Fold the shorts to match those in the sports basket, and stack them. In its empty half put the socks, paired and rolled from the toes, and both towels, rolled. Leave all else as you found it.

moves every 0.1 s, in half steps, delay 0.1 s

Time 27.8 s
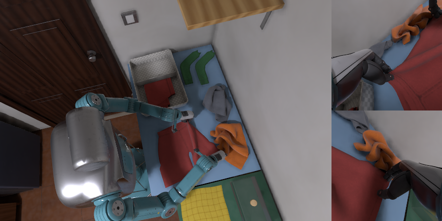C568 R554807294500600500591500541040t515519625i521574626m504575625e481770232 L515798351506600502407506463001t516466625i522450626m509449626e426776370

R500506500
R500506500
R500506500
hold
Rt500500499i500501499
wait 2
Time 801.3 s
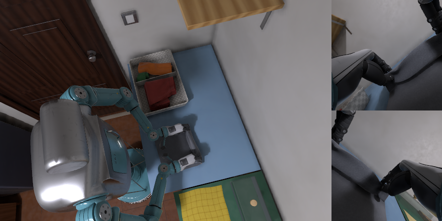C568 R527798294566572522568430523001t515533624i522549625m502549626e461756211 L513798336566572522432569477004t516467624i522448626m505448627e421752372

hold
hold
R496500499499500496500 L496500499502500494500
R490502497501500490500 L488502498504500489500
R480504496505500483500 L478504495507500485500
R477506495507500479500 L475504492508500482500
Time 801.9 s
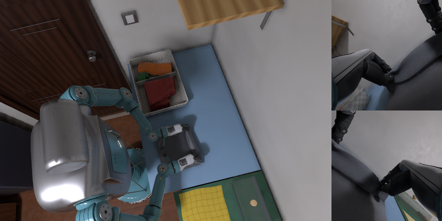C568 R526798294568570522566428522001t515533624i522549625m502549626e460756211 L512798336568569523434572478004t516467624i522448626m505448627e420753371

R475506492505500483500 L475506492506500481500
R475506492504500487500 L474506490505500485500e494508487
R477506493 L475506492
R477508495 L477506493t502472489
R477508493 L477508493
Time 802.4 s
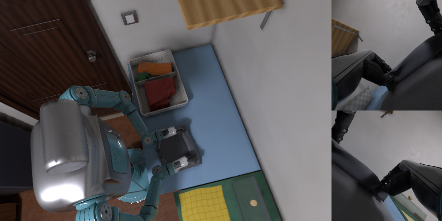C568 R520799292577559525556419519000t515533624i522549625m502549626e455758211 L505799334577559526444581482004t516467624i522448626m505448627e418755368

R477508493 L475508492
R477508493 L475510492
R477510493 L477510495
R478510491 L477510493
R480510491 L479510493
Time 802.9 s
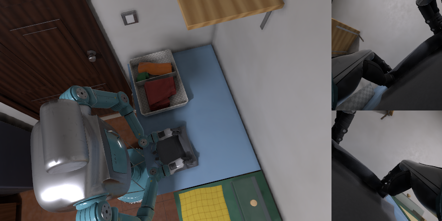C568 R514801290577559525556419519000t515533624i522549625m502549626e452759209 L499801332576559526444581481004t516467624i522448626m505448627e414757368

R481510494 L481508494
R487506496 L487506496
R492504498
L498502499
hold
